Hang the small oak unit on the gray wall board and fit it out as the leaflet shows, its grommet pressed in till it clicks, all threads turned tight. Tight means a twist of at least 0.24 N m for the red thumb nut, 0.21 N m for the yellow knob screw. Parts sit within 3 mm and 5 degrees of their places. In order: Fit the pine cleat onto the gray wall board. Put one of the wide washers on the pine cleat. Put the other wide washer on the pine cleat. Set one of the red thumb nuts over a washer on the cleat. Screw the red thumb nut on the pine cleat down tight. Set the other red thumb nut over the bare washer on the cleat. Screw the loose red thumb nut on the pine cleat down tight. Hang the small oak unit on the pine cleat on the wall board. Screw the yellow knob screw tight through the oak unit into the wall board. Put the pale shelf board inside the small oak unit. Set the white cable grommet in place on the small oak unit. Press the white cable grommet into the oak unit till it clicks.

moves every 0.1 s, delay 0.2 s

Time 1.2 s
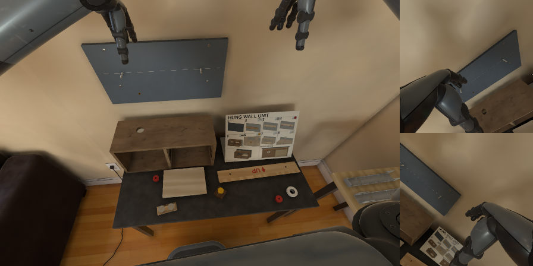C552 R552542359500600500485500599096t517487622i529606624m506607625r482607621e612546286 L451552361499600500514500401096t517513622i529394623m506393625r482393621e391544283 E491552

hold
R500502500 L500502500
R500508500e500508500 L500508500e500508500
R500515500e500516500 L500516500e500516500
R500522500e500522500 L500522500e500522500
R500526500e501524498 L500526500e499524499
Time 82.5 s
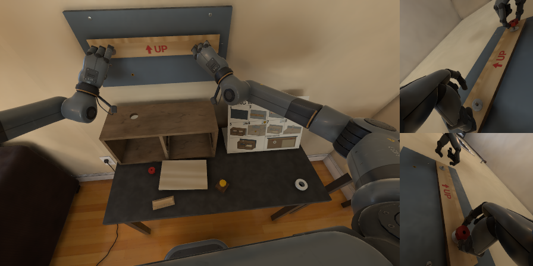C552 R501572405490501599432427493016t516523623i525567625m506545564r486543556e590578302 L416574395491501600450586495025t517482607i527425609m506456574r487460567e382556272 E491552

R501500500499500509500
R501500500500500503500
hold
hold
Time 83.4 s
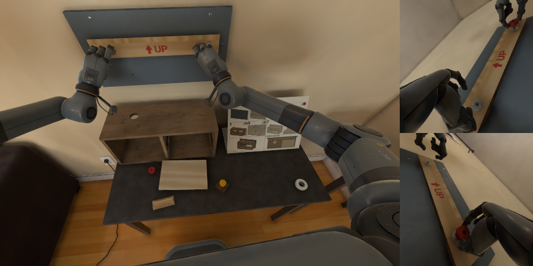C552 R501572405489501599443418495016t517523623i525567625m506545564r486543556e588581302 L416574395491501600450587495025t517482607i527425609m506456574r487460567e382556272 E491552

hold
R500500500
hold
hold
R500500500
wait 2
R500500499500500503500
R500500500499500507500
R500501500499500511500
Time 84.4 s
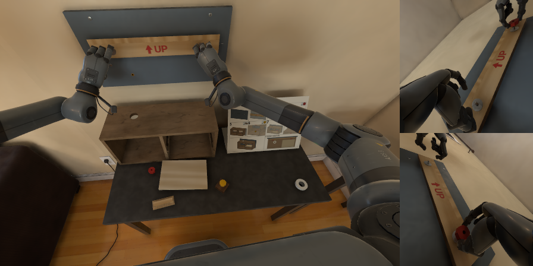C552 R501572405489501599444417495016t517523623i525567625m506545564r486543556e588582302 L416574395491501600450586495025t517482607i527425609m506456574r487460567e382556272 E491552

R500500500499501513500
R500500500499501513500
R500500500499500513500
R500500499499500509500
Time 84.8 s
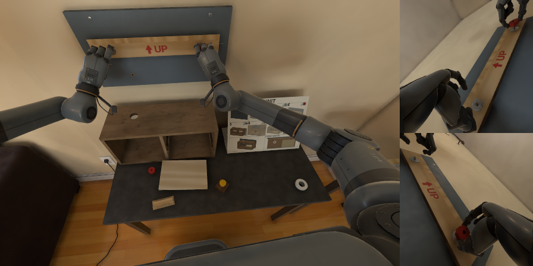C552 R501572405490501599460408497016t517523623i525567625m506545564r486543556e584586301 L416574395491501600450587495025t517482607i527425609m506456574r487460567e382556272 E491552

hold
R500500500
hold
hold
hold
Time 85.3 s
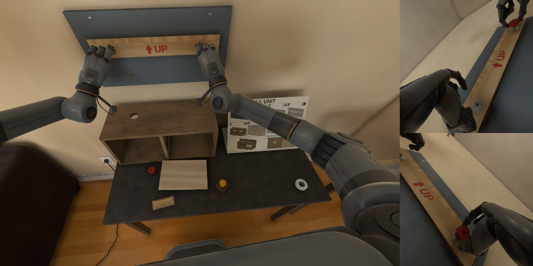C552 R501573405489501599467406497016t517523623i525567625m506545564r486543556e582587301 L416574395491501600450586495025t517482607i527425609m506456574r487460567e382556272 E491552

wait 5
R500500501
hold
R500500501
R500500502
hold
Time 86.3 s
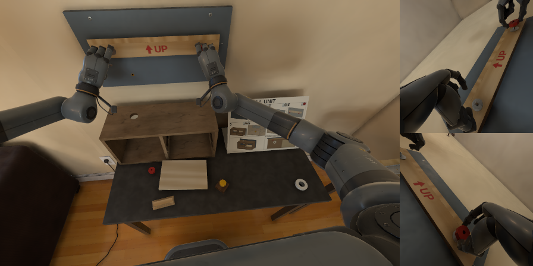C552 R501573406489501599467406497016t517523623i525567625m506545564r486543556e582587301 L416574395491501600450586495025t517482607i527425609m506456574r487460567e382556272 E491552

R500500502
R500500502
hold
hold
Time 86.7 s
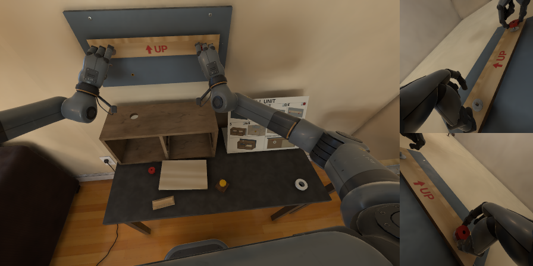C552 R501573406489501599467406497016t517523623i525566625m506545564r486543556e582587302 L416574395491501600450586495025t517482607i527425609m506456574r487460567e382556272 E491552

hold
R500500500
Rt502516497
R500501500
R500499499
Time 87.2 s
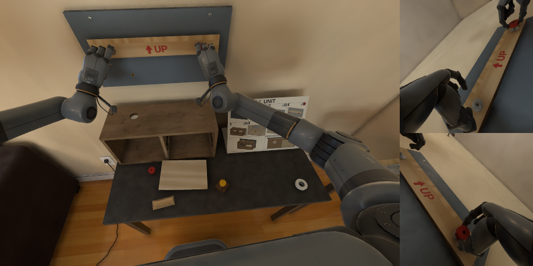C552 R501573406489501599467406497016t517523623i525567625m506545564r486543556e582587302 L416574395491501600450586495025t517482607i527425609m506456574r487460567e382556272 E491552

hold
R500499501
hold
R500500502
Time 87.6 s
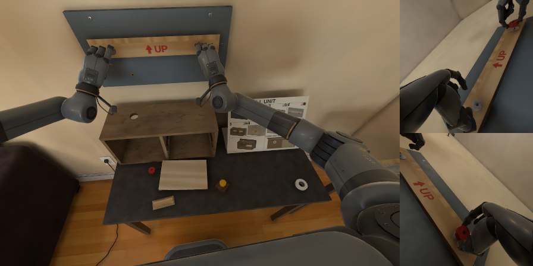C552 R501572406490501599467406497016t516523624i525566625m506545564r486543556e582587302 L416574395491501600450586495025t517482607i527425609m506456574r487460567e382556272 E491552

hold
hold
R501499501
R502500500
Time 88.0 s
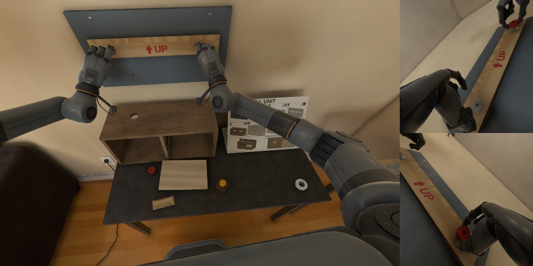C552 R501572406489501599467406497016t516523624i525566625m506545564r486543556e582587302 L416574395491501600450587495025t517482607i527425609m506456574r487460567e382556272 E491552

R502501500
hold
R501502499
R500502499t504517496
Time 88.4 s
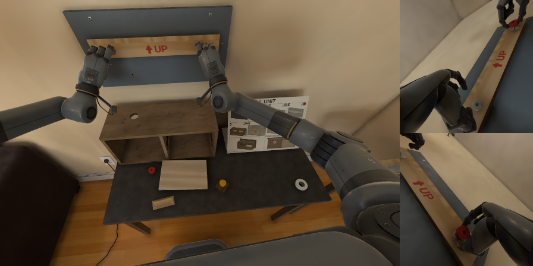C552 R501572406489501599467406497016t516523624i525566625m506545564r486543556e582587301 L416574395491501600450587495025t517482607i527425609m506456574r487460567e382556272 E491552

R499501500
R499500501
R500499501
R500499502
